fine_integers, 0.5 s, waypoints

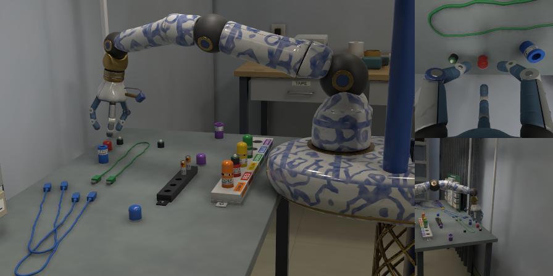R 738 -119 74, 18 -1 -98, 49 87 8, 55, tips 0 -35 146, 31 18 147, -30 18 147. Base. Camera 16 1306 489, 27 -92 -28, -96 -27 -2
73849,-11917,7438,7569,28609,552,5513,0,-3528,14641,3111,1819,14682,-3040,1808,14699,0,0,0

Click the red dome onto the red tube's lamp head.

74364,-12049,5139,7517,28440,571,5493,0,-3538,14640,3122,1822,14676,-2991,1769,14693,-7,1,2
